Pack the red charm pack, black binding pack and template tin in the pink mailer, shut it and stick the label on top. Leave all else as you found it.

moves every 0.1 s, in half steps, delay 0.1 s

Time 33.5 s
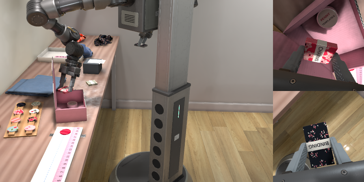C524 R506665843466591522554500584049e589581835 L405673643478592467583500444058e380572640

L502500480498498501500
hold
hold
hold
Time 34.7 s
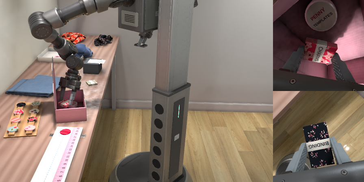C524 R506665843466591522554500584049e589581835 L406692639478591465585500447058e386588632

L499528502
hold
hold
L502500501
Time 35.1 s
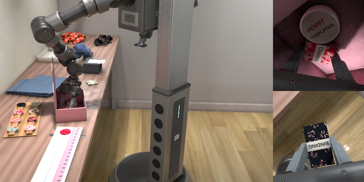C524 R506665843466591522554500584049e589581835 L406697639478591466584500446058e387589633

hold
hold
hold
L500500500500500500510
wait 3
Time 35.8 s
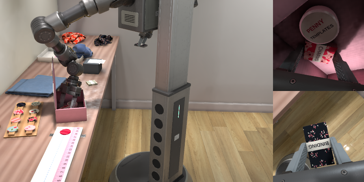C524 R506665843466591522554500584049e589581835 L406697639478591466584500447068e387590633

hold
hold
L500478500
L500454500
L498430499
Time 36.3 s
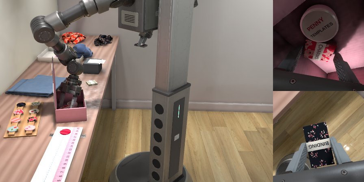C524 R506665843466591522554500584049e589581835 L406693639478591466584500446068e386587632

L500420500500500500497
L499420518e479458515
L498430543500500500497e473462557
L502450580501500498500e469464616
